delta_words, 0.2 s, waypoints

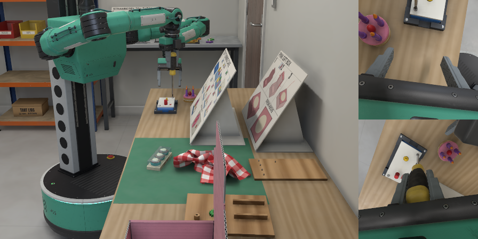R -35 399 1850, -1 100 -1, 77 1 64, 29. L -51 514 1947, -2 87 -50, -100 0 3, 85. Base. Camera 582, 0 34 94, 100 1 0

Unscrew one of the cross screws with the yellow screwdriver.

R up 4 near 1 ccw 8 close 28 L right 0
